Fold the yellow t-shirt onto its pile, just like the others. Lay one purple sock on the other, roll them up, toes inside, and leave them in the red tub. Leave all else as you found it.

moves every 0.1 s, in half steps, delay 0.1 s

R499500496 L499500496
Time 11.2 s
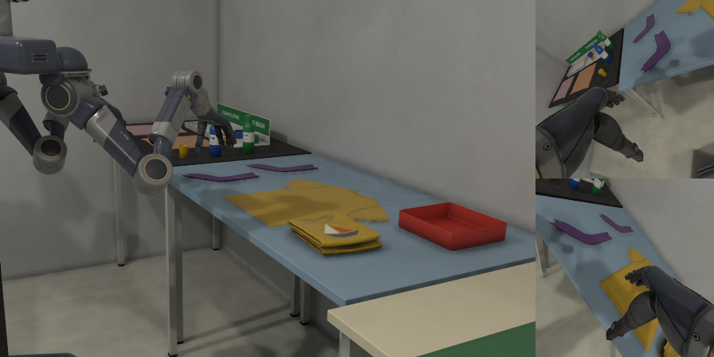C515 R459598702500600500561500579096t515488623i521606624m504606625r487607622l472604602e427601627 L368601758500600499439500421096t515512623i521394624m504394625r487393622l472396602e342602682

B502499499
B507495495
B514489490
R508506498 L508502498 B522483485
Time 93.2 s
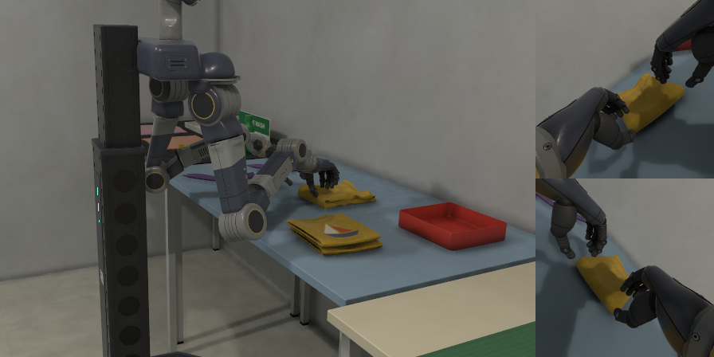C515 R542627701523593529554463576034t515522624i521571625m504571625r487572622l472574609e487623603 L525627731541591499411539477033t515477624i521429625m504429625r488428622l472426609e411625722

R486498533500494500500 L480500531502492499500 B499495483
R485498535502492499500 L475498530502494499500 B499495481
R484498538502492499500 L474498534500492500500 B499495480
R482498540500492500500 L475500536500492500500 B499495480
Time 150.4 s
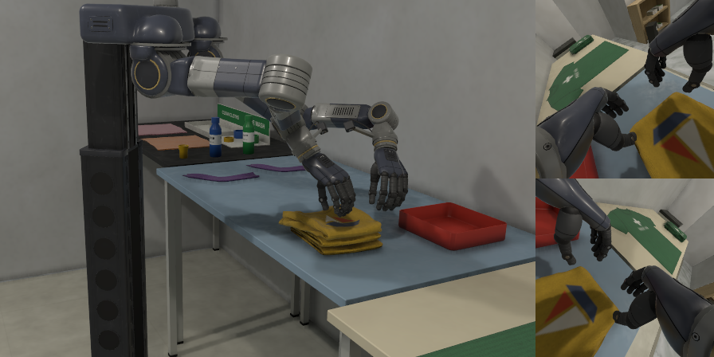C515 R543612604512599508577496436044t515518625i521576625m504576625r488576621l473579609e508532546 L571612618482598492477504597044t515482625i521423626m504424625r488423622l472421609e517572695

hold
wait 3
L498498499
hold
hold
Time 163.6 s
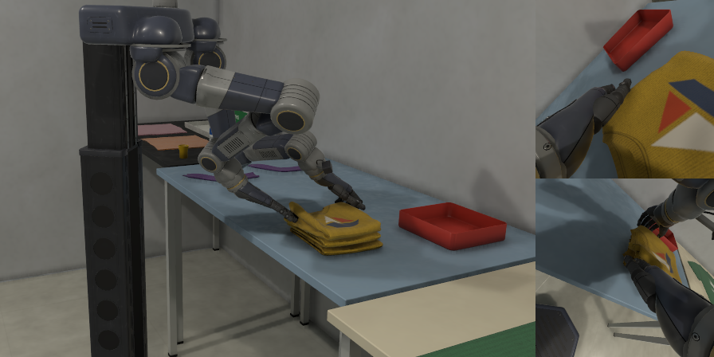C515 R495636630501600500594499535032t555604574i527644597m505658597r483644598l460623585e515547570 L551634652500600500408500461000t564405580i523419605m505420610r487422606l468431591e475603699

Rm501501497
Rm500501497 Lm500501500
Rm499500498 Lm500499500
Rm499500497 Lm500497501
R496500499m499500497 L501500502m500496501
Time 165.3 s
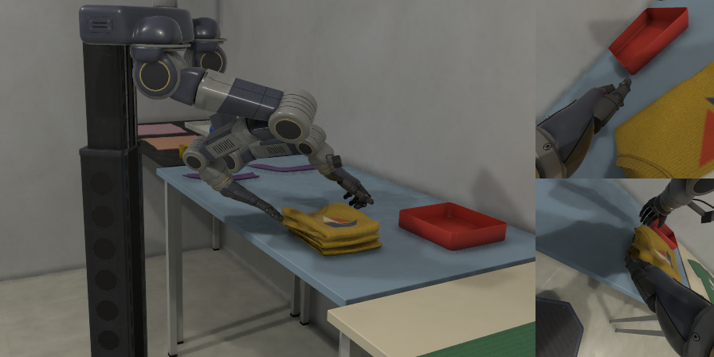C515 R485634628500600500593500535029t555604574i527644597m505653602r483644598l460623585e514552573 L558632661500600500408500461000t564405580i523419605m505416611r487422606l468431591e477602702

R499474502e504482501 L502468508
R498470501e506478498 L500466508
R498468501e503480497 L500464506
R496470501 L499464504
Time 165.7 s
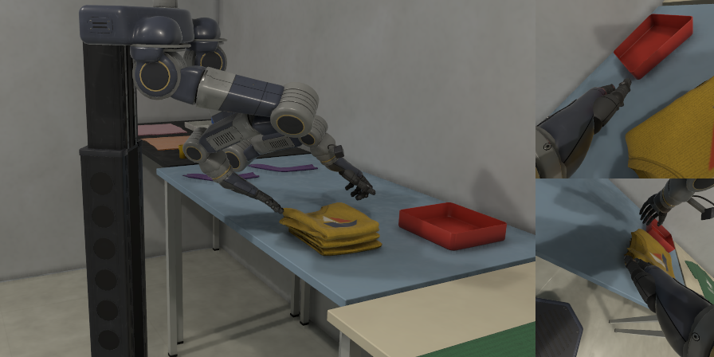C515 R485628628500600500594500535029t555604574i527644597m505653602r483644598l460623585e515548573 L559625663500600500408500461000t564405580i523419605m505416611r487422606l468431591e480601703

R496470501 L499466502
R498474499 L499470502
R498478499 L498474501
R498484501 L496480501
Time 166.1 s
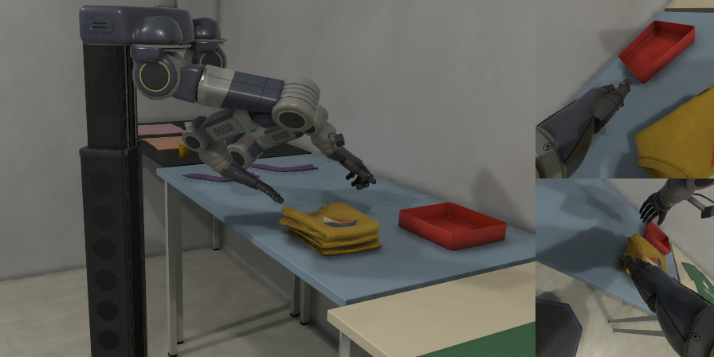C515 R485622629500600500594500535029t555604574i527644597m505653602r483644598l460623585e515545572 L559618664500600500408500461000t564405580i523419605m505416611r487422606l468431591e483599704

R498492501
hold
hold
B501498501
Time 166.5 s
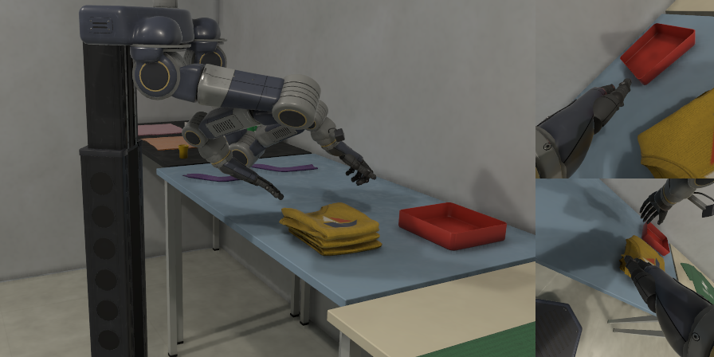C515 R485620629500600500594500535029t555604574i527644597m505653602r483644598l460623585e515544571 L559615664500600500408500461000t564405580i523419605m505416611r487422606l468431591e485599704

B503491508
B506480519
B510469531
B513459540
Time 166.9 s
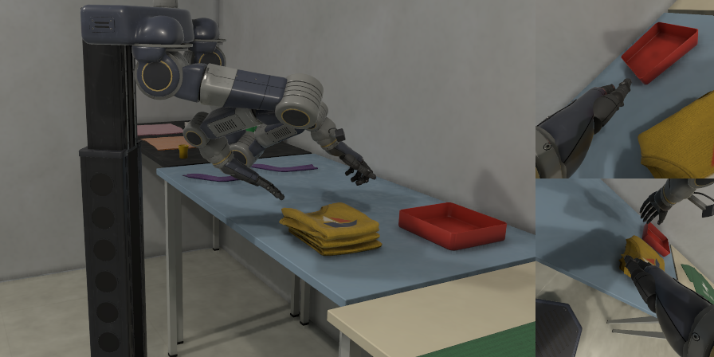C515 R486620627500600500592500538029t555604574i527644597m505653602r483644598l460623585e518544569 L559615664500600500409500459000t564405580i523419605m505416611r487422606l468431591e484599701

B516451547
B519446553
B520443556
L501500502 B520441558
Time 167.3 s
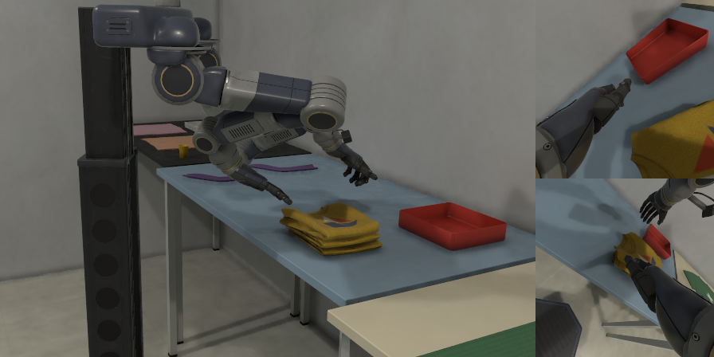C515 R492620612500600500586500551029t555604574i527644597m505653602r483644598l460623585e532544561 L559615660500600500416500446000t564405580i523419605m505416611r487422606l468431591e479599687

B520442557
B519445554
B517451548
B514459540
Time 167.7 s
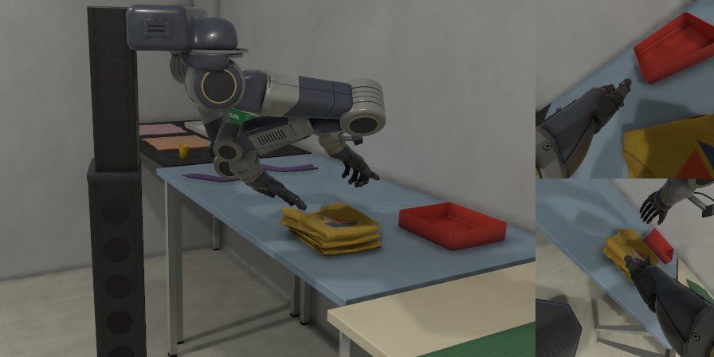C515 R502620597500600500576500565029t555604574i527644597m505653602r483644598l460623585e550544554 L559615656500600500426500432000t564405580i523419605m505416611r487422606l468431591e476599669

B511468531
R495498505 B507478521
B503490511
hold
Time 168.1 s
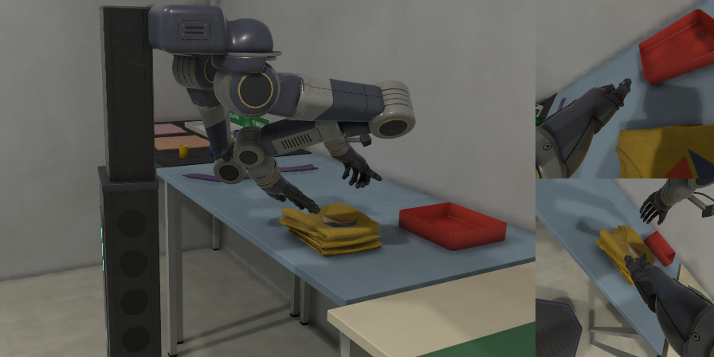C515 R509620589500600501569500572029t555604574i527644597m505653602r483644598l460623585e561544552 L561615653500600500434500425000t564405580i523419605m505416611r487422606l468431591e476599658

hold
hold
hold
hold
